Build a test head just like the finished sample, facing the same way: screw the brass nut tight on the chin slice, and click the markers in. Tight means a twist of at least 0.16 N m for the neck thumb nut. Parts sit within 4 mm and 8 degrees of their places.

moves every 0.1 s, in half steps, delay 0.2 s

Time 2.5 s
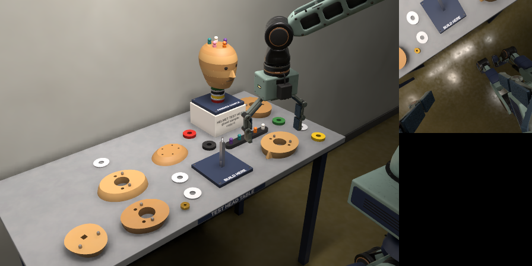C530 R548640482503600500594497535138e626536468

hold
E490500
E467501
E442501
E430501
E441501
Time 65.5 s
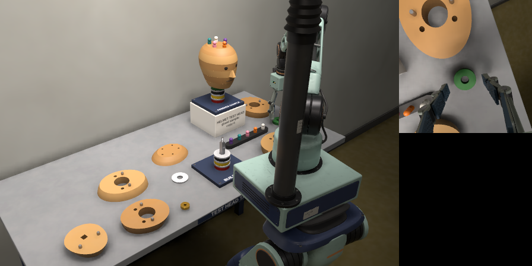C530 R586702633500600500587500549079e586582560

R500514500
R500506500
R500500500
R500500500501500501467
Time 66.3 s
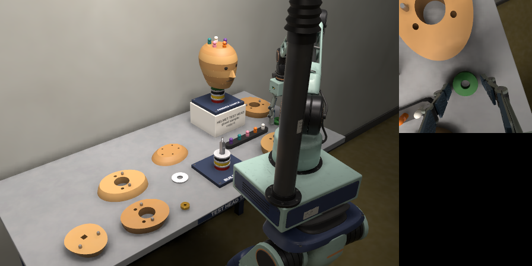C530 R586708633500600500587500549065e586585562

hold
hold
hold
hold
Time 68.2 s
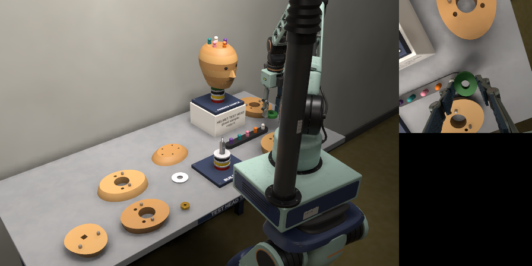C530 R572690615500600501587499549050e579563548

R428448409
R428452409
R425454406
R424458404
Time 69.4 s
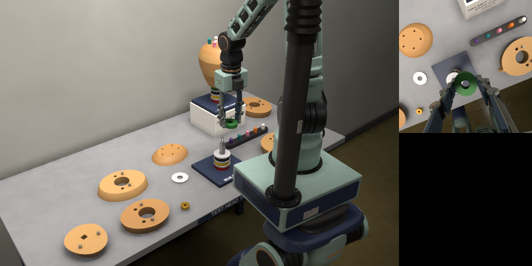C530 R524668554501600501587499548050e560536502

R492508491
hold
hold
R500514500
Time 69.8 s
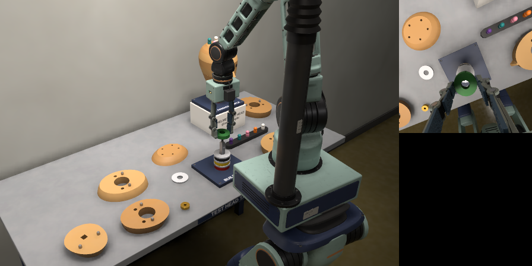C530 R518672547500600500587500549050e558537503

R500530500
R500538500
R500538500
R500546500
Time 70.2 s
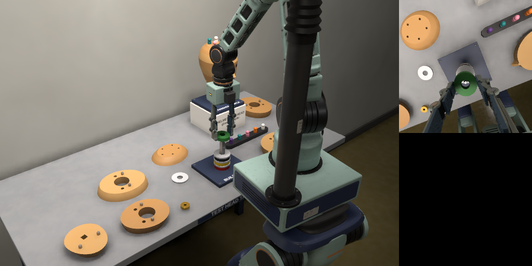C530 R518675547500600500587500548050e557538506

R500554500e486520553
R500548500500500500490
R500536500
R500518500
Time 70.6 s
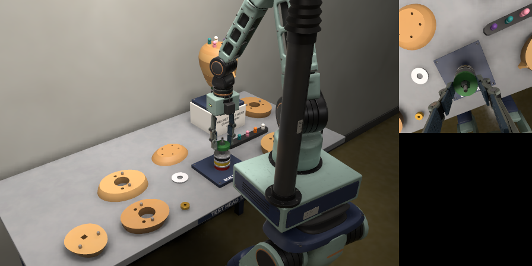C530 R518685547500600500587500549053e554541516

hold
hold
hold
hold
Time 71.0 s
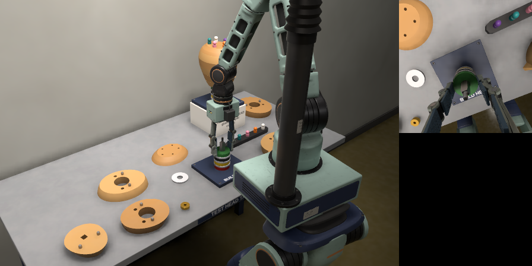C530 R518690547500600500587500549054e552543520

R500502500500500500515
hold
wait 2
R500498500
hold
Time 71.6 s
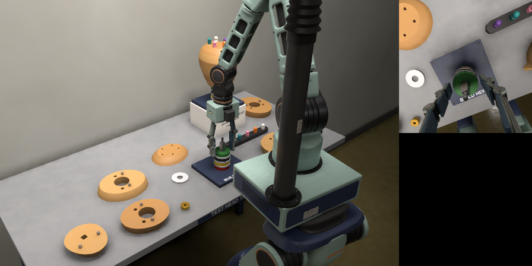C530 R518690547500600500587500549070e552544521

hold
hold
R497478503
R494458508500498500500
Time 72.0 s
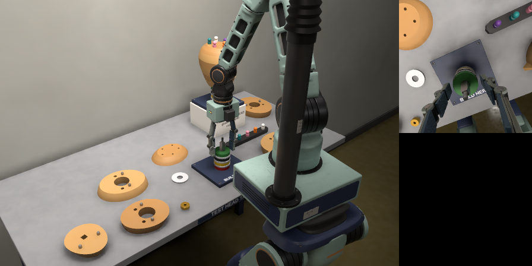C530 R518690547500600500587500549069e552544520

R476462524500492500500
R454482539500488500505
R426500526500488500500
R408512500500492500509
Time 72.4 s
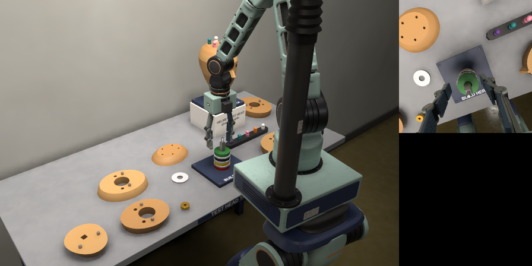C530 R513683552500600500585500553071e553543519

R404530468
R409548447500504500500
R418564434501508501500
R430570431501510501500
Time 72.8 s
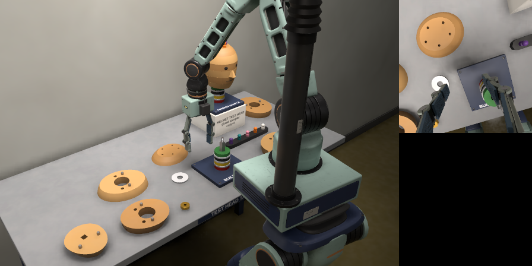C530 R493689547501600499584500555079e540549525

R449562444501510501500
R468546462500508503503
R485524481
R495508494
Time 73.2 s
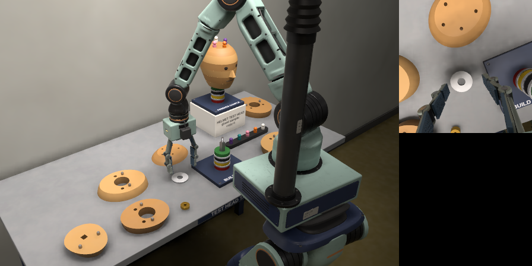C530 R481702536501600500587499549079e526555524

R500500500
hold
hold
hold
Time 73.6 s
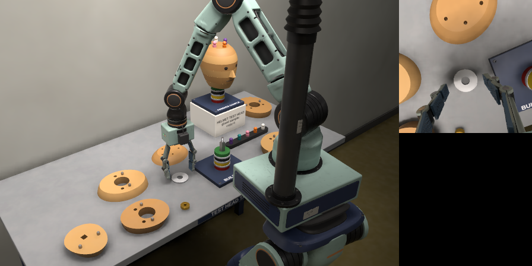C530 R480704534500600500587500549082e522557524

R500514500
R500526500
R499524499
R499512499
R500504500
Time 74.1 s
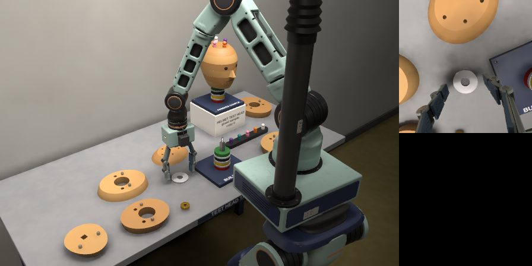C530 R480707534500600500587500549082e520559525

hold
hold
R501500499500500500467
hold
hold
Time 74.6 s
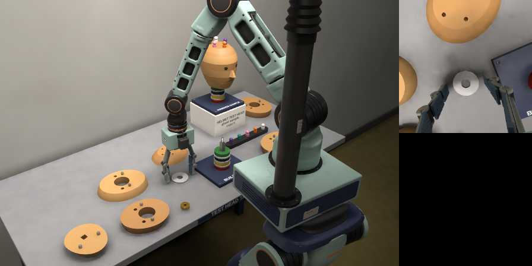C530 R480708534500600500587500549082e519560525

hold
hold
hold
hold
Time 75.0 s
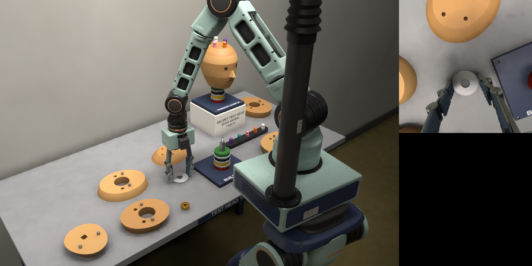C530 R480708534500600500587500549058e519560525

hold
R504472502
R510442505
R528416513
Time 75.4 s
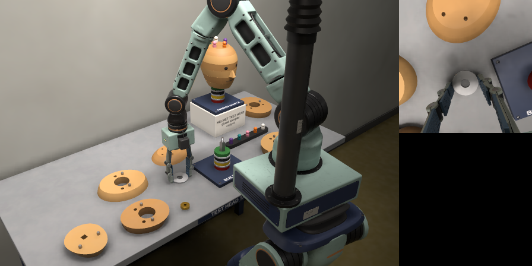C530 R480708534500600500587500549058e519560525

R547406519
R558400523499498499500
R565400524
R575408526
